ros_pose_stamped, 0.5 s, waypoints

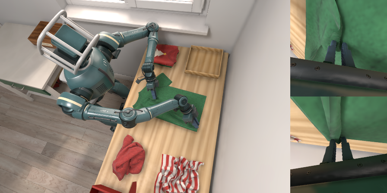R 696 -48 26, 59 -29 -75, 3 94 -34, 14. L 391 60 26, 29 -49 -82, -14 83 -55, 14. Base. Camera 633 -365 1045, -27 36 -89, 93 34 -14
right_pose: {position: {x: 0.6962, y: -0.0484, z: 0.0263}, orientation: {x: -0.041, y: 0.936, z: -0.168, w: 0.307}}
right_gripper: {position: 0.0145}
left_pose: {position: {x: 0.3907, y: 0.0599, z: 0.0265}, orientation: {x: -0.111, y: 0.948, z: -0.274, w: 0.121}}
left_gripper: {position: 0.0143}
base: {forward: 0.0000, left: 0.0000, turn_left: 0.000}

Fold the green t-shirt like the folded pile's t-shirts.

right_pose: {position: {x: 0.6949, y: -0.0446, z: 0.0283}, orientation: {x: -0.040, y: 0.935, z: -0.168, w: 0.311}}
right_gripper: {position: 0.0255}
left_pose: {position: {x: 0.3900, y: 0.0617, z: 0.0285}, orientation: {x: -0.113, y: 0.947, z: -0.275, w: 0.124}}
left_gripper: {position: 0.0255}
